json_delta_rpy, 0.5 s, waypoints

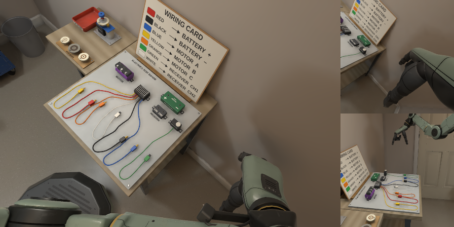R 456 -584 224, 0 0 -100, 100 0 0, 83, tips 19 -13 147, 20 125 148, 8 52 90, -13 48 80. Base. Camera 315 -431 717, 42 12 -90, 45 -89 9

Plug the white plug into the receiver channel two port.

{"arm": {"position": {"x": 6.2, "y": 68.5, "z": -22.1}, "rotation": {"roll": 2.6, "pitch": -3.2, "yaw": -14.9}, "grip": 0.52, "thumb": {"thumb_x": 0.1, "thumb_y": 13.7, "thumb_z": 1.7}, "index": {"index_x": 0.1, "index_y": -21.6, "index_z": 2.1}, "middle": {"middle_x": 0.0, "middle_y": 0.0, "middle_z": -0.1}, "ring": {"ring_x": -0.2, "ring_y": -0.2, "ring_z": 0.8}}, "base": {"forward": -0.2, "left": 0.0, "turn_left": 0.0}}
